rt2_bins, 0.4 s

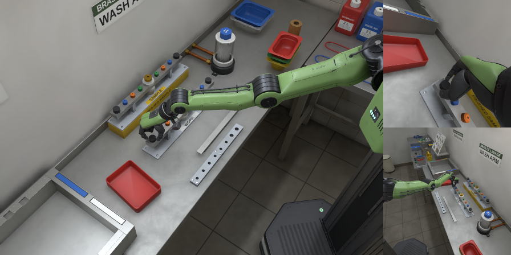R 752 -267 78, 0 0 -100, 97 -23 0, 18, tips 17 24 124, 16 69 125, 6 45 70, -11 42 61. Base. Camera 736 567 1183, -10 -61 -79, -99 14 1

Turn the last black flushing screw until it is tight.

0 128 128 128 128 128 128 247 120 138 128 136 119 127 128 128 128 128 128 128 128 128 128
